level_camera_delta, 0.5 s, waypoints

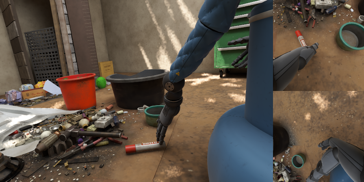R 455 54 763, -91 41 4, 40 88 27, 96, tips 17 -13 122, 29 106 123, 6 107 125, -18 107 121. L 143 305 604, 59 72 36, 78 -62 -4, 26, tips 58 -103 74, 33 -140 101, 6 -152 103, -22 -144 97. Camera 398, -2 24 97, 99 10 0

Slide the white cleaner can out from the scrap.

R500500500500500501500t500500500i500500500m500500500r500500500 L499500499500500500501t500500500i501497496m500498498r500501501
